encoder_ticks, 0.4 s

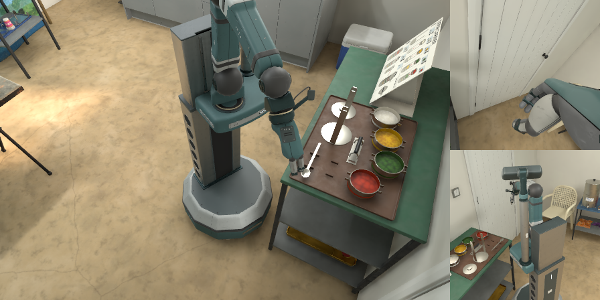R joints 12 -6 115 34 23, 525 -70 1141, 8 22 -97, 87 -50 -4, 25, tips 15 26 124, 21 66 126, 4 66 125. Torso joints 599. Base. Camera 844 -477 1841, -53 30 -79, 54 84 -4
2183,1980,3355,2436,2305,25,15,26,124,21,66,126,4,66,125,599,0,0,2048

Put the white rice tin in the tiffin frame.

2044,1935,3408,2435,2457,23,15,28,125,21,66,125,4,66,125,599,0,0,2048
